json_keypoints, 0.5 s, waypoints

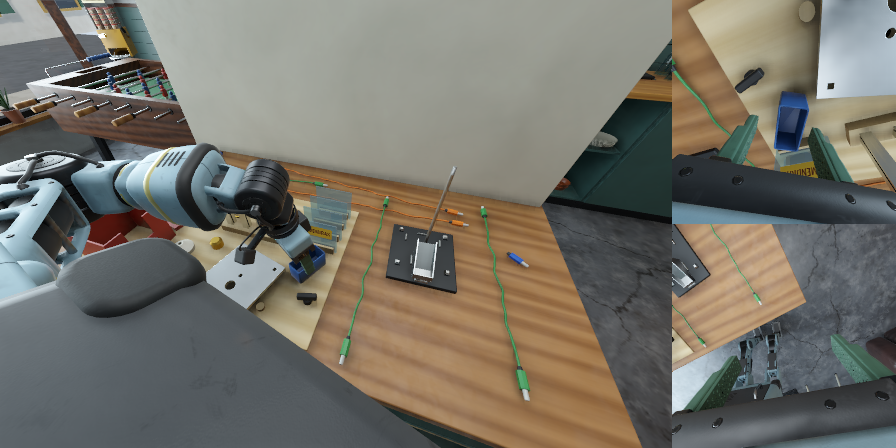R 378 -281 405, -1 0 -100, 0 -100 0, 110. L 388 283 88, 19 -6 -98, 31 95 0, 62. Base. Head 32 45. Camera 154 43 520, 60 37 -71, 53 -85 0
{"right": {"points": [379.2, -281.2, 525.0, 378.4, -215.7, 405.3, 378.2, -345.7, 404.7]}, "left": {"points": [365.4, 290.0, 205.5, 400.6, 321.5, 87.9, 374.9, 244.0, 87.8]}, "base": [0.0, 0.0, 0.000], "head": [0.560, 0.789]}

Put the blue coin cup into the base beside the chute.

{"right": {"points": [379.2, -281.2, 525.4, 378.6, -215.7, 405.7, 378.3, -345.7, 405.2]}, "left": {"points": [361.6, 298.4, 196.9, 394.5, 333.6, 79.6, 377.9, 253.6, 79.5]}, "base": [0.1, 0.0, 0.000]}
